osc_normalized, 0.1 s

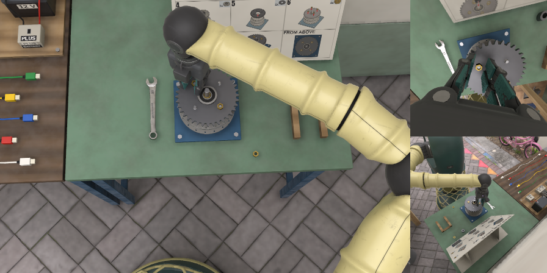R 682 129 133, -1 -4 -100, -14 -99 4, 25. Camera 310 -22 1115, 25 8 -97, 31 -95 0

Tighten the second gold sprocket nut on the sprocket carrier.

[0.000, 0.000, 0.000, -0.002, 0.006, 0.011, 0.95]
